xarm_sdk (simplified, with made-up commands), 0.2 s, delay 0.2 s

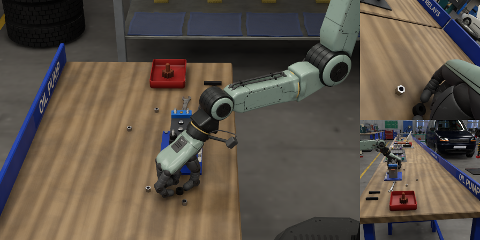R 555 285 819, 0 0 -100, 86 51 0, 15, tips 22 32 129, 23 80 131, 8 52 89, -14 48 80. Base. Camera 471 1494 1859, 5 -83 -56, -100 -5 -2
arm.set_servo_cartesian([555.1, 285.1, 818.7, 179.9, 0.0, 120.4])
arm.set_gripper_position(107)
arm.move_thumb(22.5, 32.4, 129.0)
arm.move_index(23.0, 79.9, 130.7)
arm.move_middle(8.0, 52.2, 89.3)
arm.move_ring(-13.9, 48.5, 79.6)
base.move(0.0, 0.0, 0.0)

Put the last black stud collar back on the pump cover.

arm.set_servo_cartesian([555.0, 285.2, 818.1, 179.9, 0.0, 120.4])
arm.set_gripper_position(61)
arm.move_thumb(22.5, 36.6, 129.0)
arm.move_index(24.0, 74.9, 130.6)
arm.move_middle(8.0, 52.8, 88.8)
arm.move_ring(-13.9, 48.5, 79.7)
base.move(0.1, 0.0, 0.0)
